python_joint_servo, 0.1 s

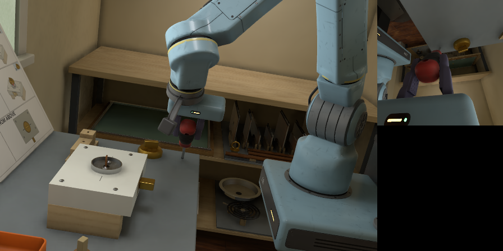R joints -55 25 -25 114 -29 65 110, 421 179 119, 0 -38 -92, 100 0 0, 32. Torso joints 488. Camera 413 990 411, -1 -95 -33, -99 -4 16
arm.servo_j([-0.952, 0.429, -0.436, 1.997, -0.501, 1.131, 1.928])
arm.gripper.move(0.032)
torso.move(0.488)

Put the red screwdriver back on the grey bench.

arm.servo_j([-0.888, 0.455, -0.365, 2.033, -0.319, 0.939, 1.927])
arm.gripper.move(0.000)
